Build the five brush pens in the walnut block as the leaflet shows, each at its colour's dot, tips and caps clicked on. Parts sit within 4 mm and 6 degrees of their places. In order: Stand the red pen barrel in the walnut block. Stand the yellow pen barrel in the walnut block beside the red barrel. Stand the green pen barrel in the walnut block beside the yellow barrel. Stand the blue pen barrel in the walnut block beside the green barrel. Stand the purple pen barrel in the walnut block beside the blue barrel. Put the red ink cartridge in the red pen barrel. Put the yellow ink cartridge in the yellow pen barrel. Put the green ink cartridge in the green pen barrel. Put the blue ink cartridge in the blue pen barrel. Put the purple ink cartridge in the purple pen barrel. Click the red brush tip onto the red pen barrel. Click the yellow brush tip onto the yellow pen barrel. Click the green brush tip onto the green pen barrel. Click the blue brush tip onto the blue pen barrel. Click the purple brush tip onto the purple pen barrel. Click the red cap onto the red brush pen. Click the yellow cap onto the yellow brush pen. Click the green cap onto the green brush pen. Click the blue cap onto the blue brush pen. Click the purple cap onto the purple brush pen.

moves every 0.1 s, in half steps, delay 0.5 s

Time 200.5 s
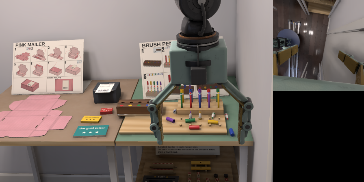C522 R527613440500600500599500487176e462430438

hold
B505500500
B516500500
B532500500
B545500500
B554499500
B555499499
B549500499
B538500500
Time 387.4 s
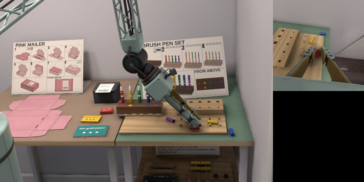C522 R540672581565575490485500401025e470492574

R502500501500500500475
hold
hold
hold
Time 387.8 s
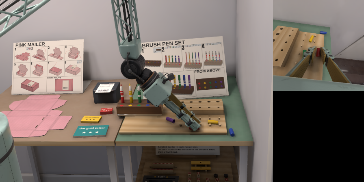C522 R540674581567574490485500401025e471495575

hold
hold
hold
hold
R500490500
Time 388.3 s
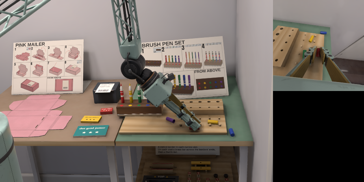C522 R540674581567574490485500401015e471495575

R499474502500498503500
R496448505502492510500
R494428508506484518500
R490412512511476525500
R486406514511468530500
R480400517510462535500
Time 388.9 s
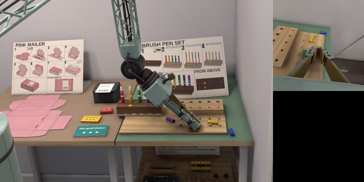C522 R540674581567574490485500401015e470495575

R475396518508456535500
R464412525504452532500
R455438533500450531500
R446466543496450530500
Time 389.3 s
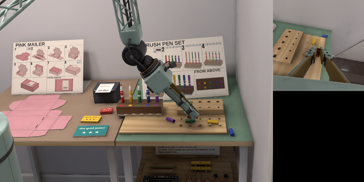C522 R539660583561579498495502400015e469478565

R437484551490448528500
R434492557488448524500
R433498553484450523500
R434500552483450520500
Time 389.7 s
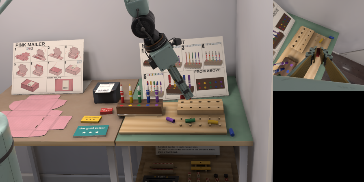C522 R533641587541590516522507403015e465455546

R435500550482450519500
R436502549479450516500
R438500547477450515500
R439502546475450511500
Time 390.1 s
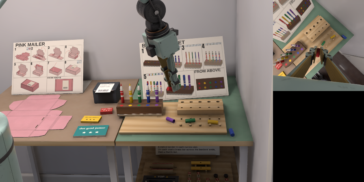C522 R519636597515597520557508418015e461452545

R440502544475452508500
R442502545472452505500
R443502544471454504500
R444502542467454502500
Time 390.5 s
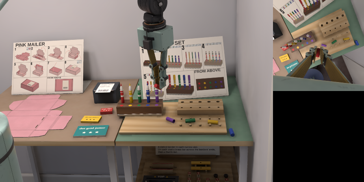C522 R506636607499600508581505442015e457456555

R443500541466456500500
R444500542466456498500
R444502542464456496500
R446502543462456492500
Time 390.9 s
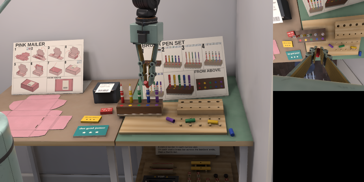C522 R495636615494599492595503469015e452461565

R446502543462458489500
R444502542462460487500
R444502542460460485500
R448506540463466485500
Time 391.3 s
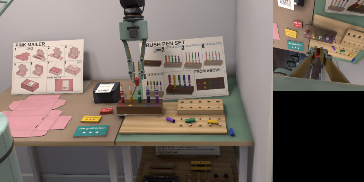C522 R482636625501594466600500504015e437473586

R458512535466472485500
R471516523476480488500
R484516513488488493500
R493514505
